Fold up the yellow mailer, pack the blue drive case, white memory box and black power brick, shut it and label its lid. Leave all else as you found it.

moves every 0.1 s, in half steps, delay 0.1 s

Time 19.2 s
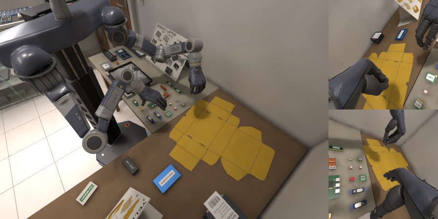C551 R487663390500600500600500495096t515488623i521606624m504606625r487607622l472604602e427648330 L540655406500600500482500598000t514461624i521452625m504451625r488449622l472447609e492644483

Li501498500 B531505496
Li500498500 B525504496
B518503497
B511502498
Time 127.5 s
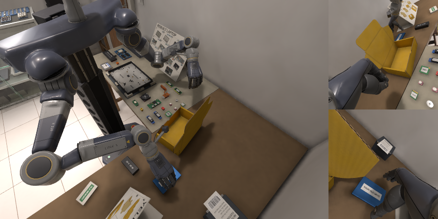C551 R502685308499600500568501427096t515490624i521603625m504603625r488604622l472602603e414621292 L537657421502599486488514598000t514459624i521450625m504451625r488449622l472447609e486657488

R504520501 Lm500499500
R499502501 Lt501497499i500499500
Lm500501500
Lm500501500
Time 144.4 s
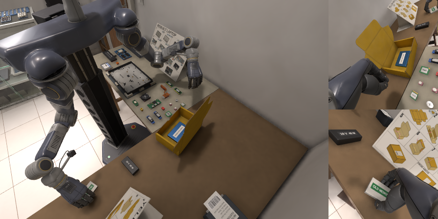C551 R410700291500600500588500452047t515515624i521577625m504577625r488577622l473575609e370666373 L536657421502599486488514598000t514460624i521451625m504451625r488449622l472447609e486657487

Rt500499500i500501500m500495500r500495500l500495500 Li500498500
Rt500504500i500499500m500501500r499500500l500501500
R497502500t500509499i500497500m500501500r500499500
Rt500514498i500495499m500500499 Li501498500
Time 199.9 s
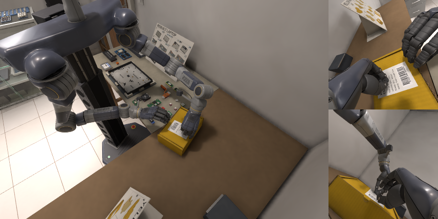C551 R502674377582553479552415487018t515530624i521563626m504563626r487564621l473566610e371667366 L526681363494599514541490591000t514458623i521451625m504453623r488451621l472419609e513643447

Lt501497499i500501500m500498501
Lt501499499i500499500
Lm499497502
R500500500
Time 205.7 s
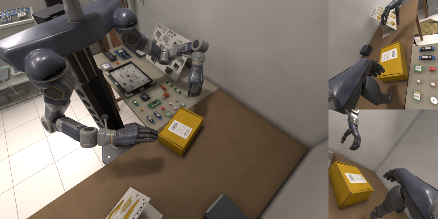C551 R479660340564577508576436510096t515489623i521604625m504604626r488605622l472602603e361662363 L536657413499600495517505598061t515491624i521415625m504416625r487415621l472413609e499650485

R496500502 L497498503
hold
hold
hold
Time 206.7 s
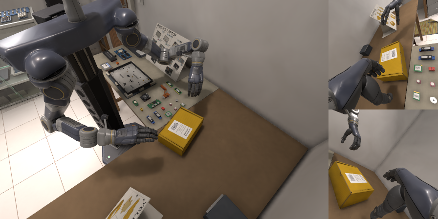C551 R479660340564577508576436510096t515489623i521604625m504604626r488605622l472602603e361662363 L536657414499600495517505598061t515491624i521415625m504416625r487415621l472413609e499650485

done
